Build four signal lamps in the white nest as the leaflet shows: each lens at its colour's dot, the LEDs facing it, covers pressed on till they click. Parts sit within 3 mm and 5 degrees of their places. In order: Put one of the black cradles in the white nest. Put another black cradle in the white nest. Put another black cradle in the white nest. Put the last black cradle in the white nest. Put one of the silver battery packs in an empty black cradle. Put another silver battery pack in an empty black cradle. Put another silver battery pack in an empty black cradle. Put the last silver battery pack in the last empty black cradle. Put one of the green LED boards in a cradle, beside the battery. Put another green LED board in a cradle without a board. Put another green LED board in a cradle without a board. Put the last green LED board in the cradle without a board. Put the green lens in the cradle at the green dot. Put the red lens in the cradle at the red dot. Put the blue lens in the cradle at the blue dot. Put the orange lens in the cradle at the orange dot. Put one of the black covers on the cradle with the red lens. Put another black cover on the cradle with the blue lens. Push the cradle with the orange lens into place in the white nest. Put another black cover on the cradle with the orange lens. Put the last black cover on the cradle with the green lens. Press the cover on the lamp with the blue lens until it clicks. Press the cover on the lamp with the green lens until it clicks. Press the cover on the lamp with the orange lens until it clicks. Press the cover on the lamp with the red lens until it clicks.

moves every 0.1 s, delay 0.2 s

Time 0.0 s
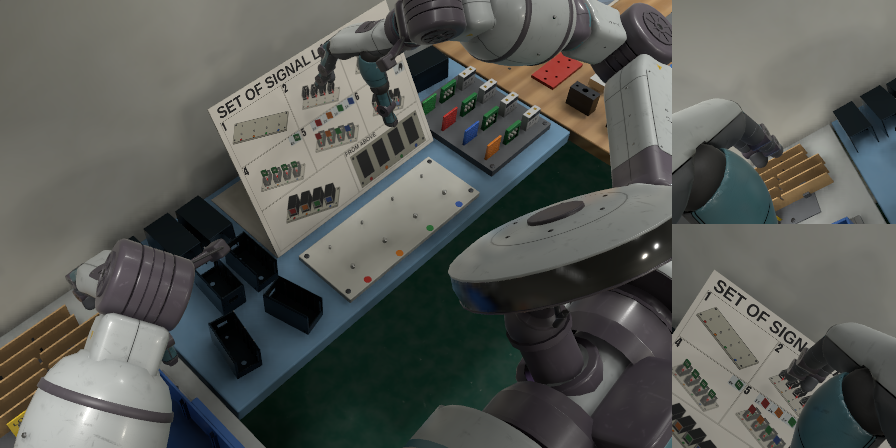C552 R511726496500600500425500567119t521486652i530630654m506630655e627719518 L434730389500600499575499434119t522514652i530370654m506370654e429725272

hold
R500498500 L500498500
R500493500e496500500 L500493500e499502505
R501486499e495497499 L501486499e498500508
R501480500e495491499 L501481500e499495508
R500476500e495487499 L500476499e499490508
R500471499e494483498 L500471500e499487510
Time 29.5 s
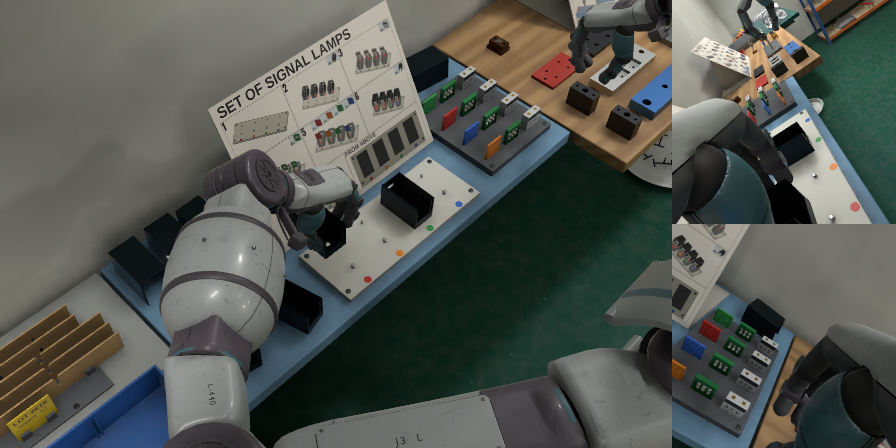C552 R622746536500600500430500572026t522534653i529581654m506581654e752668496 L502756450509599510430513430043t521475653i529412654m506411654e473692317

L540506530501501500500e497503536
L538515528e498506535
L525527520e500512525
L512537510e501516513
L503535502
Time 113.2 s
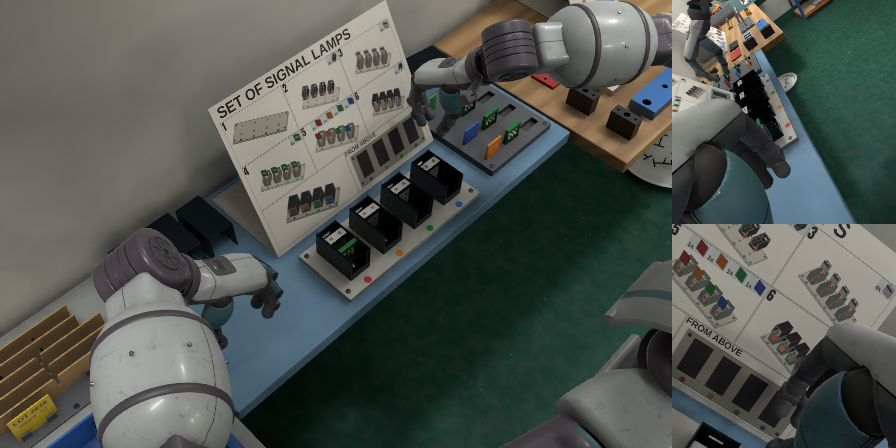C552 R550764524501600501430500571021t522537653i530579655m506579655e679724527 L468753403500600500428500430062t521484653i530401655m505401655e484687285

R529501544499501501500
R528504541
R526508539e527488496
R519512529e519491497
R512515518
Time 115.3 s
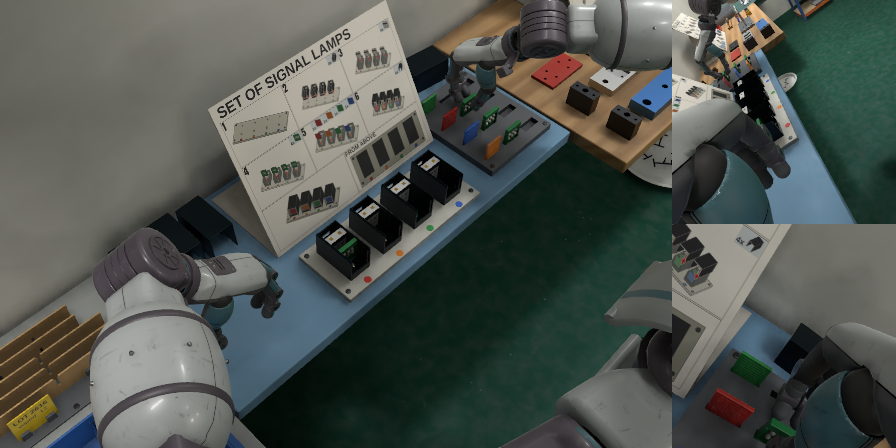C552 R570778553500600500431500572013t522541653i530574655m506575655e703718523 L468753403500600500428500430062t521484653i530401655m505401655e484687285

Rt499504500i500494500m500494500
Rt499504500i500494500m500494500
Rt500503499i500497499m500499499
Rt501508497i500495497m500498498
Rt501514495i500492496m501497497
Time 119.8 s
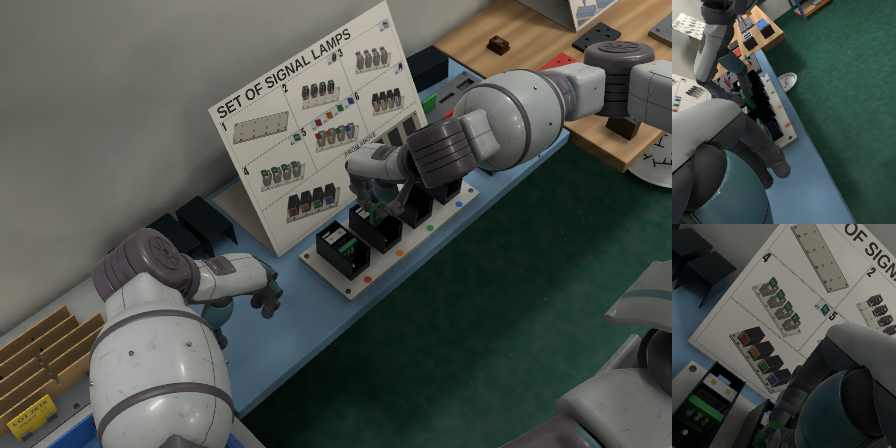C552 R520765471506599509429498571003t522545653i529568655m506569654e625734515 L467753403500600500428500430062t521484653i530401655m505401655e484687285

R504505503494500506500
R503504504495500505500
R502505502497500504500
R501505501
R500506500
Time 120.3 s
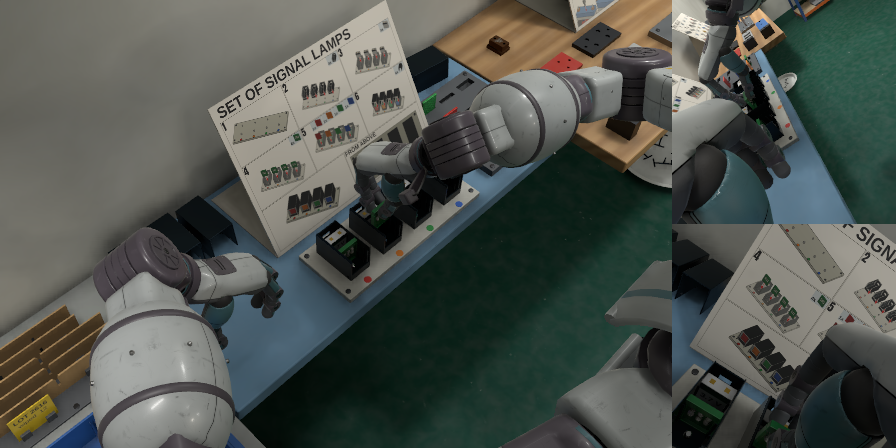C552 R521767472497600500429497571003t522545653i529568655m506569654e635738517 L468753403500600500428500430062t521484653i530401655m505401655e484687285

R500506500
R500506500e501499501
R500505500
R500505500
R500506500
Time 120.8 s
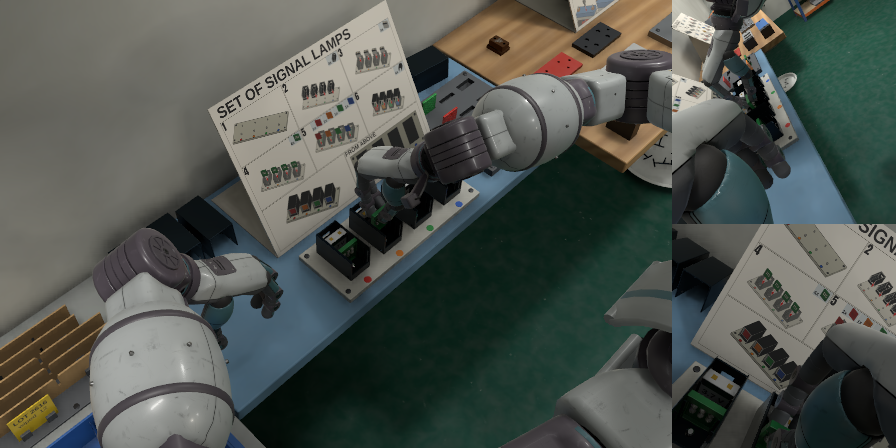C552 R521770472496600500429497571003t522545653i529568655m506569654e636739517 L468753403500600500428500430062t521484653i530401655m505401655e484687285

R500506500
R500506500
R500506500
R500505500
R500503500
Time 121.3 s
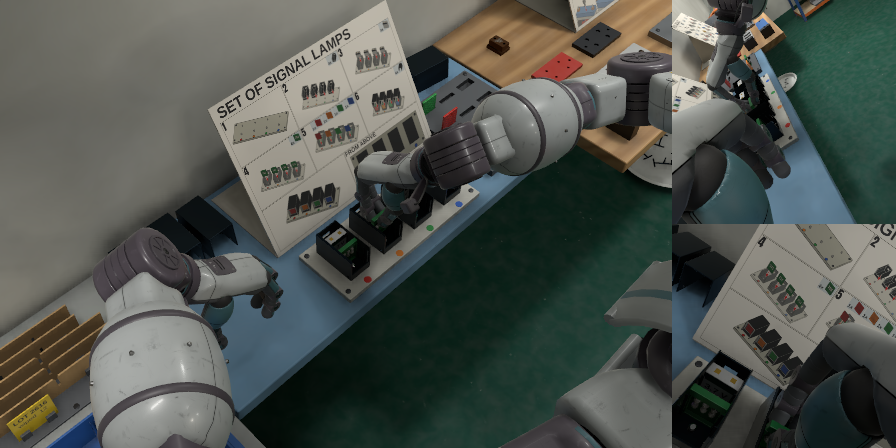C552 R521773472496600500429497571003t522545653i529568655m506569654e636740516 L468753403500600500428500430062t521484653i530401655m505401655e484687285

hold
hold
Rt501508498i500494498m500498499
Rt500501500i500499500m500499500
Rt500499500i500501500m500501500
hold
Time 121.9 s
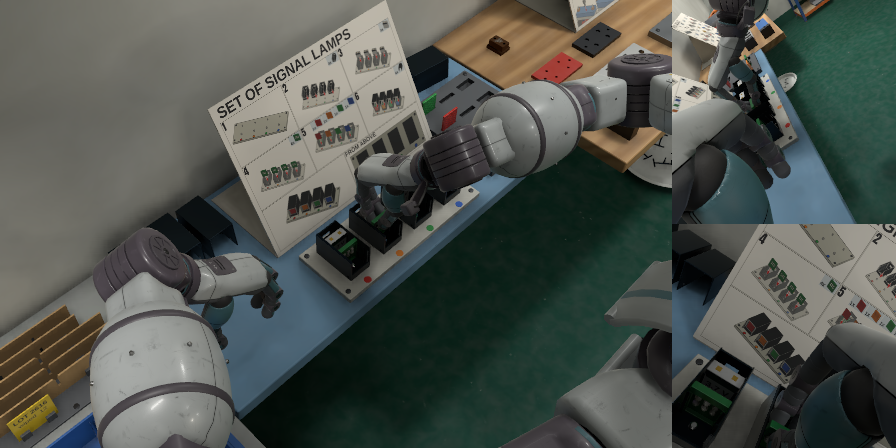C552 R521774472496600500429497571004t522544653i529568655m506569654e637741516 L468753403500600500428500430062t521484653i530401655m505401655e484687285

Rt500500499i500501500m500501500
Rt500499500i500502500m500502500
Rt500497500i500505500m500505500
Rt500496500i500505500m500506500
Rt500498500i500505500
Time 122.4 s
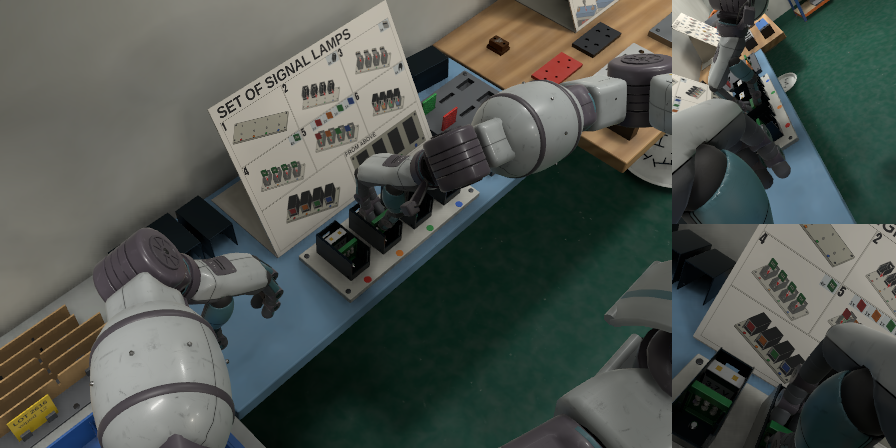C552 R521774472496600500429497571008t521541653i529570655m506571654e637741516 L468753403500600500428500430062t521484653i530401655m505401655e484687285

Rt500501500m500505501
R500496502t500499500i500506500m500508501
R502485504t500498500i500509500m500510502
R508477511m500508501
R519479523500500499500i501501500m500501500e522483514
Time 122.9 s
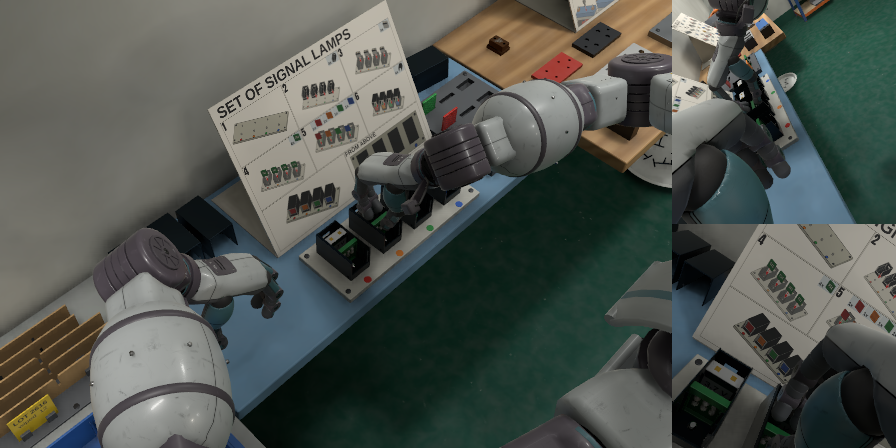C552 R521773472496600500429497571018t521539653i529577655m506578654e637741516 L468753403500600500428500430062t521484653i530401655m505401655e484687285

R528485535i501498500m500497500e537482517
R532492540499500499500i500497500e546484516
R533497540m500498500e550487513
R533499540i500499500e552486510
R533500540500500499500e551486507
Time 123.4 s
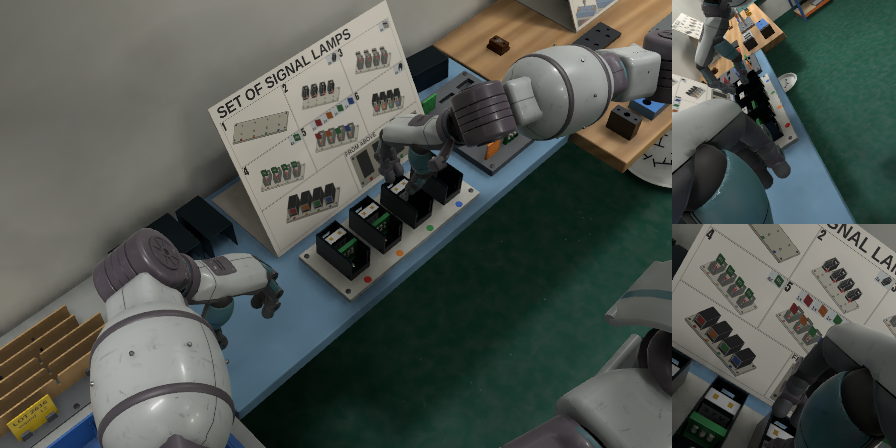C552 R535764490497600500429498571021t521538653i530579655m506579655e656732524 L468753403500600500428500430062t521484653i530401655m505401655e484687285

R533500541e549485505
R533500541e548484503
R533500541500501499500e548481502
R533500540
R533500540
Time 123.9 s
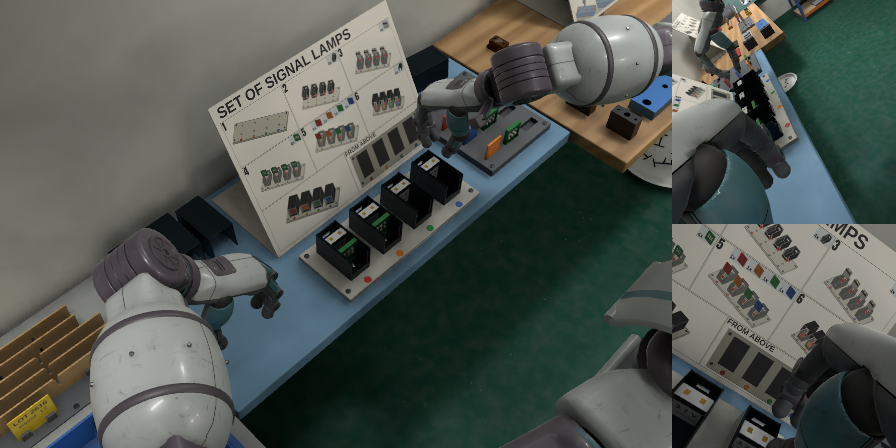C552 R553764511499600500430499571021t521538653i530579655m506579655e683723526 L468753403500600500428500430062t521484653i530401655m505401655e484687285

R533501540
R533500541
R533502540499500499500e537479494
R531506538e533481493
R526510532e525486493
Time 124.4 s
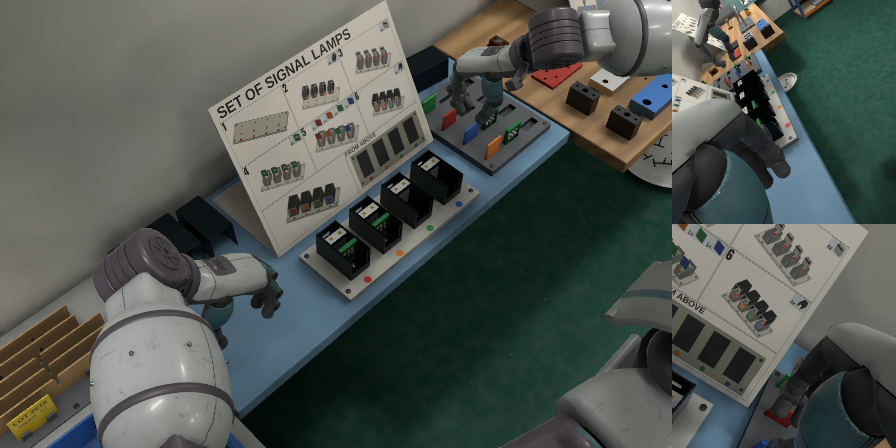C552 R569764531499600500430499571021t521538653i530579655m506579655e701716524 L468753403500600500428500430062t521484653i530401655m505401655e484687285

R518513522501501500500
R510513512
R504508504
R501503501500500500500
hold
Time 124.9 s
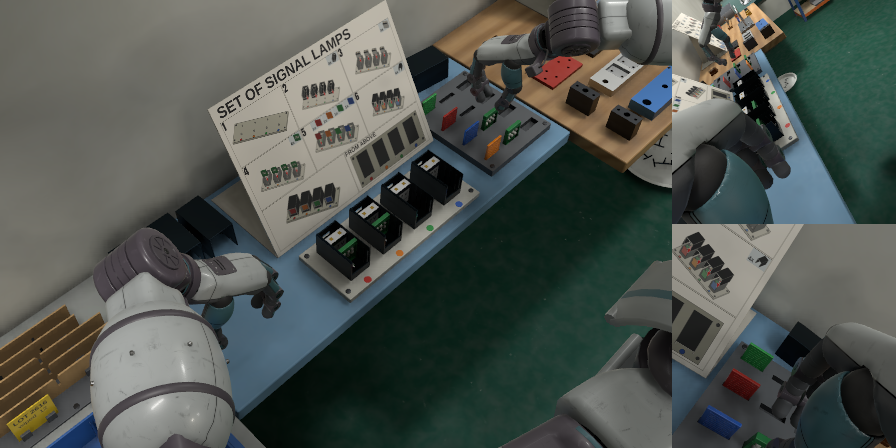C552 R580770543500600500430500572021t521538653i530579655m506579655e713710521 L468753403500600500428500430062t521484653i530401655m505401655e484687285

hold
R500508499
R500517499500501500500
R500521499
R500517500
R500511500
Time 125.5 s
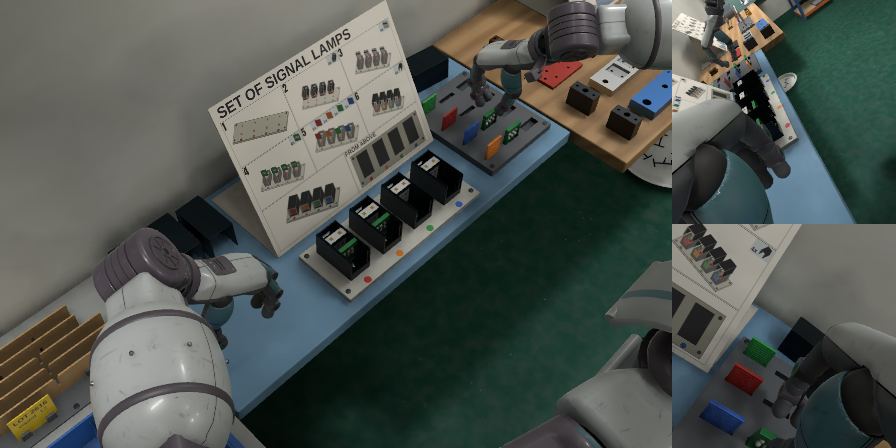C552 R580774543500600500431500572021t521538653i530579655m506579655e713711521 L468753403500600500428500430062t521484653i530401655m505401655e484687285

hold
R500500500
Rt500501500i500498500m500498500
Rt500504500i500495500m500495500
Ri500495500m500495500
Rt500504500i500495500m500494500
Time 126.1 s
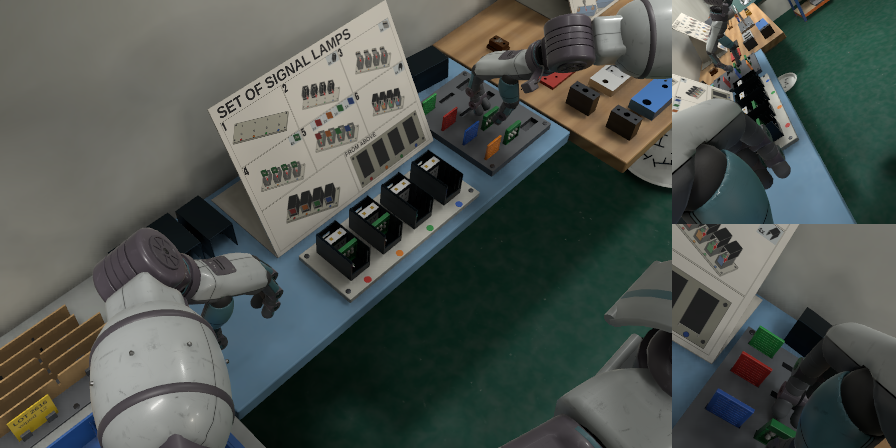C552 R580778543500600500431500572020t521538653i530578655m506579655e713713520 L468753403500600500428500430062t521484653i530401655m505401655e484687285

Rt500504500i500495500m500494500
Ri500495500m500494500
Rt500504500i500494500m500494500
Rt500499500i500498500m500499500
Rt500505498i500497498m500499498
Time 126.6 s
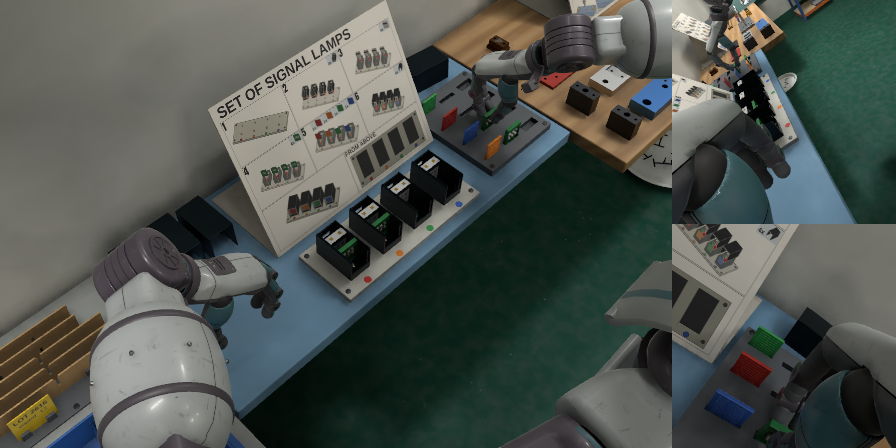C552 R580778543500600500431500572006t522543653i530570655m506570655e713713520 L468753403500600500428500430062t521484653i530401655m505401655e484687285

Rt501512496i500495497m500497497
R500498500t502515496i499493497m500496498
R500486500i499492497
R500472499t501512496m501495498
R498460497
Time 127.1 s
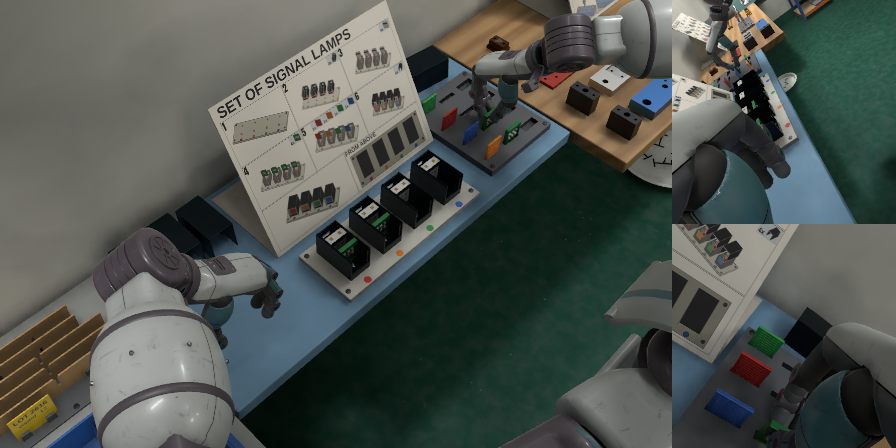C552 R580778543500600500431500572003t522545653i530569654m506569654e713713520 L468753403500600500428500430062t521484653i530401655m505401655e484687285

R494455492500500499500
R483465479501500498500e480496510
R473479466502500498500
R467491459502500497500
R466497457502500497500
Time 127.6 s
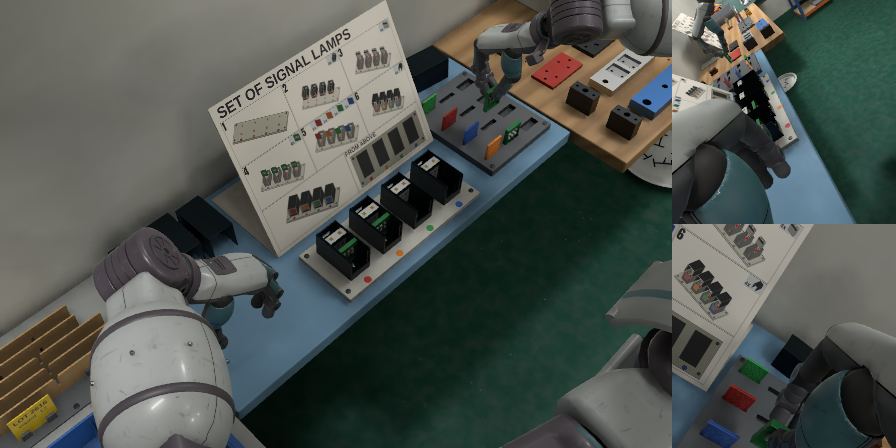C552 R575759537501600501431500572003t522545652i529569654m506569654e706710524 L468753403500600500428500430062t521484653i530401655m505401655e484687285

R466499456502499497500
R466500457502499497500e446517506
R466500457502500497500e442515504
R466500456502500498500e441514501
R467501456502500498500e441514498
